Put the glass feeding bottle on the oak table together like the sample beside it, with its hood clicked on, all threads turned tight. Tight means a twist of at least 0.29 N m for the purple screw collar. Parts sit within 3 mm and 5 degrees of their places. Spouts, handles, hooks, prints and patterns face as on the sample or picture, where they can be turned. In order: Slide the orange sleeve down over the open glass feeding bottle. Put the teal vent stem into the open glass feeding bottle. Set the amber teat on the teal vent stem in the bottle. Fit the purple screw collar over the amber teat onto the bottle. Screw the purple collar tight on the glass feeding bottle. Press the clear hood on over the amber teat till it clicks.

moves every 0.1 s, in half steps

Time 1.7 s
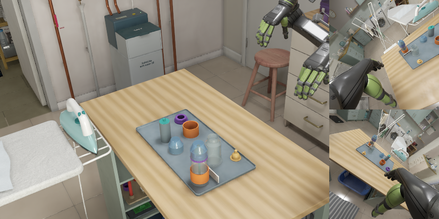C532 R600663621500600500415500448096t515488623i521606624m504606625r487607622l472604602e631664690 L600653506500600501585500552096t515512623i521394624m504394625r487393622l472396602e683647507

R502498498 L504498499
B503497503
B511491509
R500498500 B522483518
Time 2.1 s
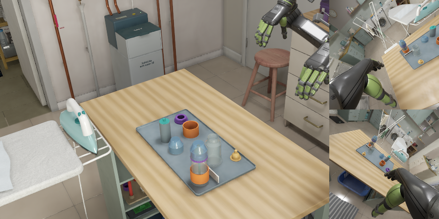C532 R597662620500600500416500446096t515488623i521606624m504606625r487607622l472604602e627664690 L599652505499600501584500554096t515512623i521394624m504394625r487393622l472396602e682647507

L490502500 B532475526
B540468533
B545464537
R498500500 B547463539
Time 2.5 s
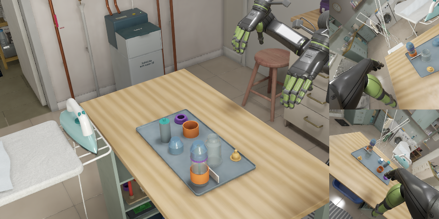C532 R570663610501600500422500438096t515488623i521606624m504606625r487607622l472604602e598664683 L584653496500600500578500562096t515512623i521394624m504394625r487393622l472396602e669647507

B547464539
B544466536
B539470532
B530476525
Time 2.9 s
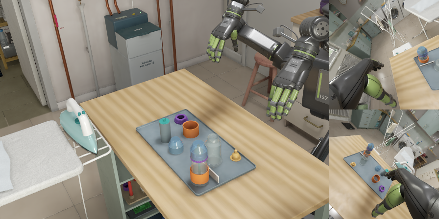C532 R545663595501600500429501430096t515488623i521606624m504606625r487607622l472604602e564664671 L571653484500600501571500570096t515512623i521394624m504394625r487393622l472396602e655647504

B520484517
B509492508
hold
hold
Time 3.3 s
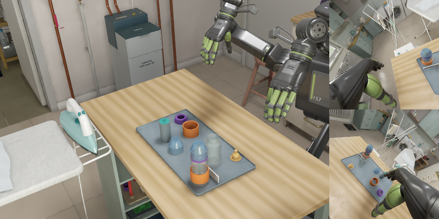C532 R542663593500600500430500428096t515488623i521606624m504606625r487607622l472604602e555664667 L571653482499600501570500572096t515512623i521394624m504394625r487393622l472396602e651647503

hold
hold
hold
hold
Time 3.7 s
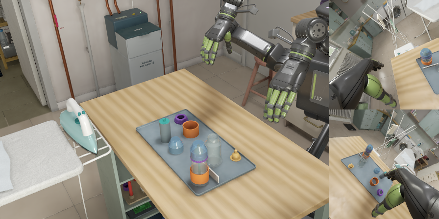C532 R541663593501600500430500428096t515488623i521606624m504606625r487607622l472604602e555664668 L570653482500600501570500572096t515512623i521394624m504394625r487393622l472396602e650647503

hold
hold
hold
hold
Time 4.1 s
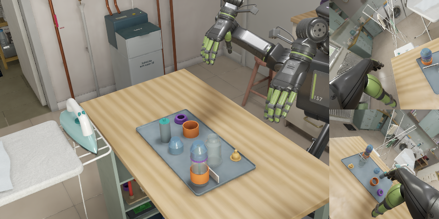C532 R541663593500600500430500428096t515488623i521606624m504606625r487607622l472604602e555664668 L570653482500600501570500572096t515512623i521394624m504394625r487393622l472396602e651647503

R502492501 L502494501
R502480501e500484500 L502480501e499482502
R504464500e499466502 L504464500e500464500
R504452500e500456500 L504450500e498456506
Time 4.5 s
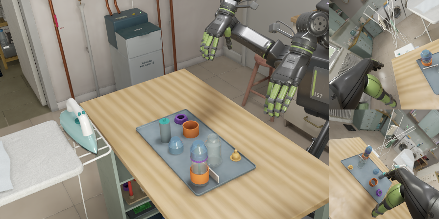C532 R541657593501600500430500428096t515488623i521606624m504606625r487607622l472604602e555660667 L570648482500600500570500572096t515512623i521394624m504394625r487393622l472396602e650643504

R504450500e501456498 L504450500e494456508
R503452499e501458498 L502454501e495458507
R503456499e500460500 L502456501e496458505
R503458499e500462500 L503458499e499460502
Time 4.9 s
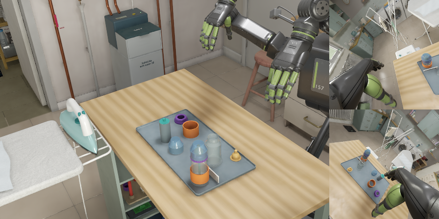C532 R541647593501600500430500428096t515488623i521606624m504606625r487607622l472604602e555650667 L570637482500600501570500572096t515512623i521394624m504394625r487393622l472396602e650633505

R504460502e499462502 L504460500e501462498
R504460502e499462502 L504460500e501462498
R504464500e498464504 L504464500e502462494
R504476500e498474504 L504478500e505472489
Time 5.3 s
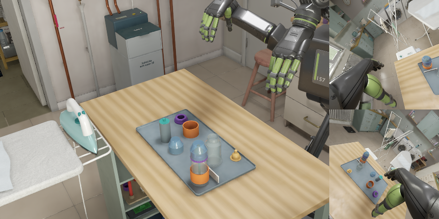C532 R541640593500600500430500428096t515488623i521606624m504606625r487607622l472604602e555642667 L570629482500600500570500572096t515512623i521394624m504394625r487393622l472396602e650625504

hold
hold
hold
hold
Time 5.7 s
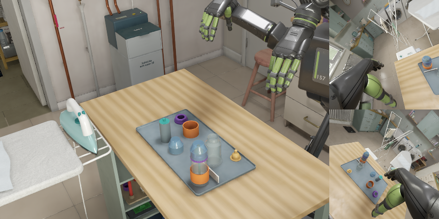C532 R541639593501600500430500428096t515488623i521606624m504606625r487607622l472604602e555641668 L570630482500600501570500572096t515512623i521394624m504394625r487393622l472396602e651623503

L504496502
hold
Li501500500r500507501l500501500
Li502500500m501500500r500533498l502518507
Lm502500500r502561474l505549500
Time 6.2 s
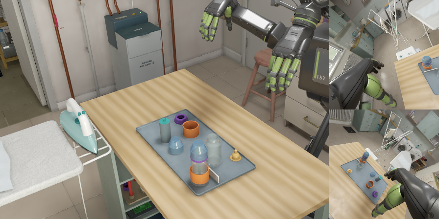C532 R541639593501600500430500428096t515488623i521606624m504606625r487607622l472604602e555641668 L570630482500600501570500572096t515512623i522395624m504394625r487415622l473406607e651623503

Li502500500r502555453l507563475
Lr504532452l505544455
Lr502506471l503516461
Lr500501488l501501481
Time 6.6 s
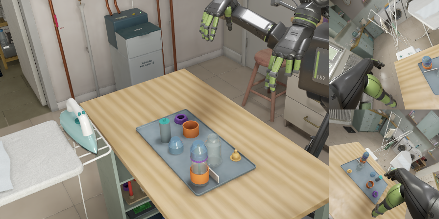C532 R541639593501600500430500428096t515488623i521606624m504606625r487607622l472604602e555641668 L570630482500600500570500572096t515512623i524395624m506394625r490460570l478461565e651623503

Lr500500494l501500493
Ll501500495
Ri501500500r500494501l500499500 Ll501500498
Ri502500500m501500500r500467498l502482507 Ll500500499
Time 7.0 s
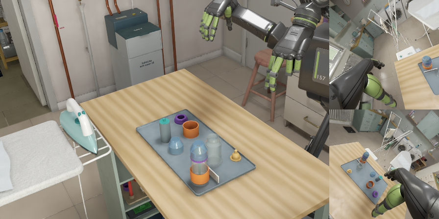C532 R541639593501600500430500428096t515488623i522605624m504606625r487603622l472603603e555641668 L570630482500600500570500572096t515512623i524395624m506394625r490460566l479461560e651623503

Rm502500500r502438474l505451500
Ri502500500m502500500r502444453l507437475
Rr503468451l505456455
Rl503483458
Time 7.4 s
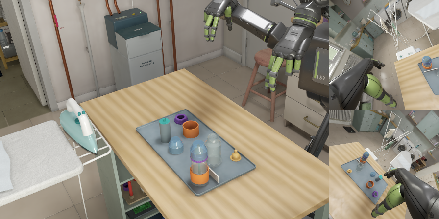C532 R541639593501600500430500428096t515488623i524605624m506606625r490540574l478538573e555641668 L570630482500600501570500572096t515512623i524395624m506394625r490460566l479461560e651623503

Rr500499490l500499479
Rl501500496
R497508497498504499500t500510501i500487501m500489500r500501496l501501498 L501508503503500503500t500490501i500514501m500511500
R483528488494510498500t500512501m500488500 L492530508508502508500t500488501i500515501m500512500
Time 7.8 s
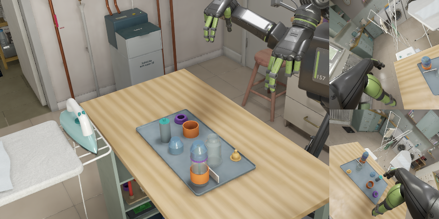C532 R540641592501600499429500430091t515493624i524598626m506601625r490540568l479539561e555641668 L569631482498600502570500572091t515507624i524403626m506400625r490460566l479461560e651624502

R468552482488518497500t500508501i500494500m500488500 L482556512517506512500t500487501m500512500
R458574476483526495500t500505500i500498500m500495500l500500499 L473578517523508517500t500495500m500505500
R453588473481530494500t500504500i500498500m500499500 L470590520525508522500m501500500
R455590474481532494500t500511501i499493501m500497500r500500498l500500498 L468592523527508523500t500493500i500503500m500503500r500500499l500499499
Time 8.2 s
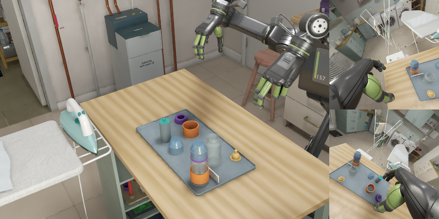C532 R530658586504599486416496446077t515501624i524592625m506593625r490540566l479539560e553651671 L562649487485597519574498567076t515499624i524410625m506407625r490460566l478461560e655635491

R456590475480532496500t500504500i500499500r501500500l500499500 L470592524527508523500t500498500i499500500m500503500r500499500l500500499
R458592476480532496500t500499500m500499500 L470594524527508523500t500494500i500503500
R460594476481532494500r500500501l500500501 L469594522527508523500t500501500i500499500r500500501
R461596479481532494500 L470596520527508523500
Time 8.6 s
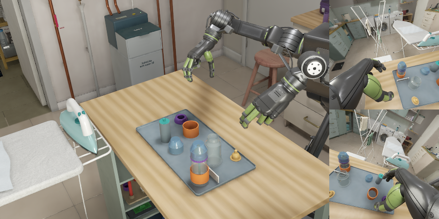C532 R520679580504595470405494469074t515503625i524592626m506592625r490540566l478539560e553660674 L554670493472587539578498562069t515495624i524411625m506410625r490460566l478461559e658654482

R463596480478532495500 L470596520527508523500i500498500
R467598480478532495500t500499500e501516503 L470596520527508523500
R470600483480532496500e497506497 L472598520527508523500t500501500
R476600485480532496500 L472600520527508523500
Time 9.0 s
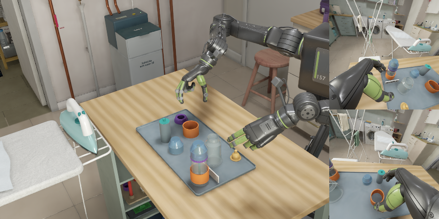C532 R512702575498590456400495494076t515501625i524592626m506592625r490540566l478539560e553664674 L546692498461572558582499557071t515496624i524410625m506410625r490460566l478461559e659674479

R481598488481530494500 L476594516526508520500
R488588493483528495500 L481582514523506518500
R495568496486522496500 L487562510518504514500
R501542498490514498500 L493538506511502509500
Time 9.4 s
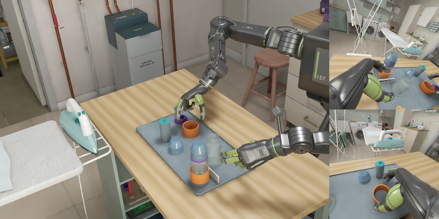C532 R509720573493584446401500513076t515501625i524592626m506592625r490540566l478539560e550666671 L542708501456557570585500553072t515496624i524410625m506410625r490460566l478461559e659692482

R502520501 L498520504506502507500
R502504501498504499500
R502498501500502500500 L502500501500500500500
hold
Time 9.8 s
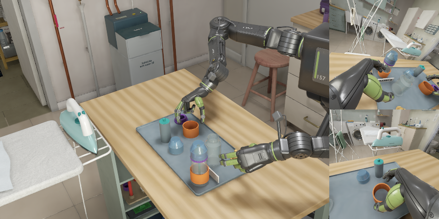C532 R509721573492583445401500515076t515501625i524592626m506592625r490540566l478539560e550666670 L541710501456555571585501552072t515496624i524410625m506410625r490460566l478461559e659695483

hold
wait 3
R504494500 L506494501
hold
R504494500
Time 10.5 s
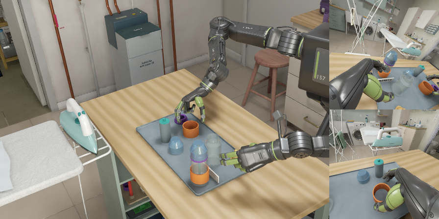C532 R509721573492583445401500515076t515501625i524592626m506592625r490540566l478539560e550666670 L541710501456555571585501553072t515496624i524410625m506410625r490460566l478461559e659694483

hold
hold
R500518500500502500500
R498536499
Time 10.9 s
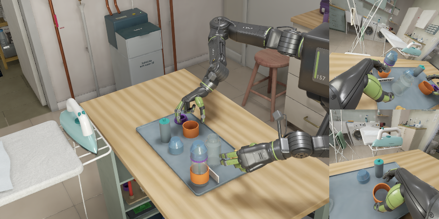C532 R509722573492583445401500516076t515501625i524592626m506592625r490540566l478539560e549666669 L541710501456555571585501553072t515496624i524410625m506410625r490460566l478461559e659694483

R498534499500502500500e492510492
R502524501e496512498
R504512502
hold
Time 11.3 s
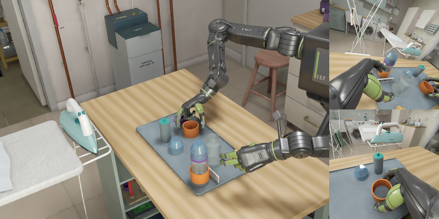C532 R508729573491583446401501517076t515501625i524592626m506592625r490540566l478539560e548668668 L541710501456555571585501553072t515496624i524410625m506410625r490460566l478461559e659694483

hold
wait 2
R503498499t500504500i500496500m500495500
R501498498
Rt500504500i500496500m500495500
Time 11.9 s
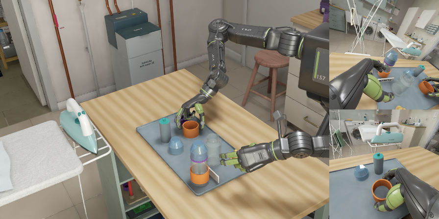C532 R508729573491583446401501517070t515504625i524589625m506588625r490540566l478539560e548668668 L541710501456555571585501553072t515496624i524410625m506410625r490460566l478461559e659694483

R503498499t500504500i500495500m500495500
Rt500504500m500495500
Rt500504500i500495500m500495500
R502496501t500499500i500495500m500495500
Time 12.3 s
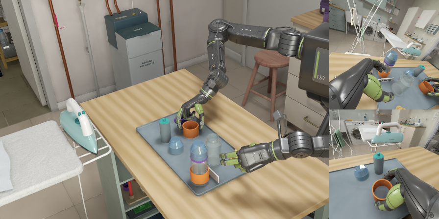C532 R508729573491583446401501517062t515507625i524584625m506583625r490540566l478539560e548668668 L541710501456555571585501553072t515496624i524410625m506410625r490460566l478461559e659694483

R502492501i500495500m501500500
R503474499i500495500
R504456495i500500499m500499500
R509434484499500502500t501518499i499493499m500491498r500500499l501500499
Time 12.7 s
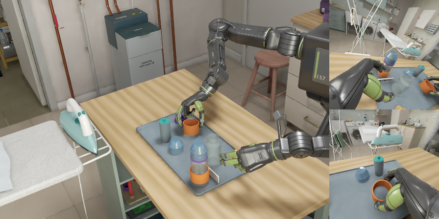C532 R508724572491583445401501517062t515505624i524580625m507583626r490540566l478539560e549667668 L541710501456555571585501553072t515496624i524410625m506410625r490460566l478461559e659694483

R515420470t502535495i499485498m499483496r500500497l501500497
R520418452t504546489i498478496m499478493
R526426439i498478496r500500497
R531434428t504545488i498475495m500476493r500500497l501500497e474456434
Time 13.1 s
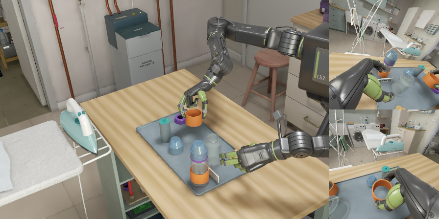C532 R512708563491583445401500517057t515509624i524580625m506580625r490540563l479539557e545662661 L541710501456555571585501553072t515496624i524410625m506410625r490460566l478461559e659694483

R533442423e476452424
R535452419t503545488r500500497e479458417
R536458415i497476495r500500497l500500498e484462410
R537468414498500499500e489466408
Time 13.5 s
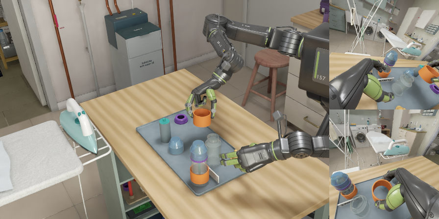C532 R519697545491583446401500517056t515508625i524579625m507580625r490540560l479539554e541652643 L541710501456555571585501553072t515496624i524410625m506410625r490460566l478461559e659694483

R539476414e496470409
R533492427m499477493r500501498l500501498e499484417
R526506444e500494435
R516514468
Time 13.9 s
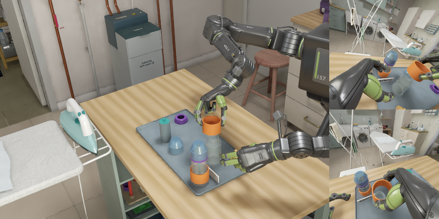C532 R526695529491583445401501517056t515508625i524579625m507580625r490540557l479540552e540648626 L541710501456555571585501553072t515496624i524410625m506410625r490460566l478461559e659694483

R507514488t504546487r499501499l500501499
R503508499
hold
Rr500502499l500501500
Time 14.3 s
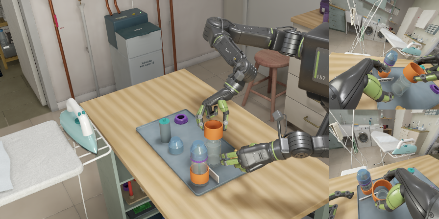C532 R527698527491583445401501517056t515508624i524579625m507580625r490541556l478541551e540649623 L541710501456555571585501552072t515496624i524410625m506410625r490460566l478461559e659694483

hold
hold
R502508501507500499500
R500522500514500497500
R500534500512500497500
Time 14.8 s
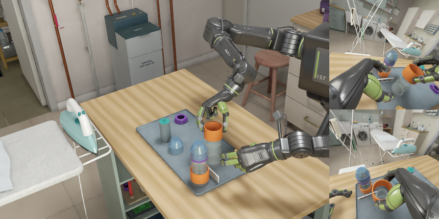C532 R527700527492586449401501517056t515508624i524579625m507580625r490543556l478542551e540649622 L541710501456555571585501553072t515496624i524410625m506410625r490460566l478461559e659694483

R502542501507500499500
R502548501e497520488
R504554502e497522488
R505570504e496530485
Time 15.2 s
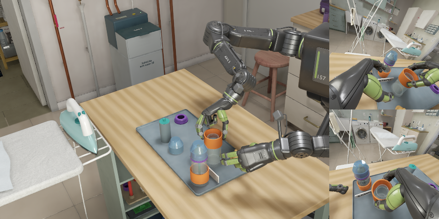C532 R526708527492587451401500517056t517508624i524579625m507579624r490543556l478542551e539652620 L542709502456555571585501552072t515496624i524410625m506410625r490460566l478461559e659694483

R504590502e494538482
R505590504e495536487
R505590504e496534483
R506582502t495545488i497477495m498478495
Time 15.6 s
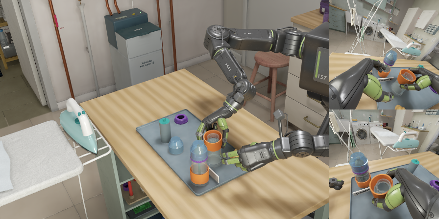C532 R526718527491586450401499517050t526512624i525578625m507576623r490543556l478542551e539657618 L542709502455555571585501553072t515496624i524410625m506410625r490460566l478461559e659695483

R504570506507500494500
R504562511
R504572511
R502580510
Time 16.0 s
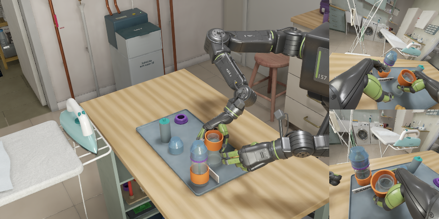C532 R527722526490585449401498516043t527518622i525574624m507577623r490543556l478542551e538660617 L543709502455555571585502553072t515496624i524410625m506410625r490460566l478461559e659694483

R494496498501500498500
hold
hold
hold
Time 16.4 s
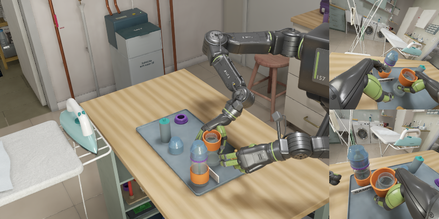C532 R525723526491586450401499516043t524518623i523574625m505577624r490543556l478542551e538661617 L541710501456555571585501553072t515496624i524410625m506410625r490460566l478461559e659695483

Rt497536489i499483496
hold
R502496501
hold
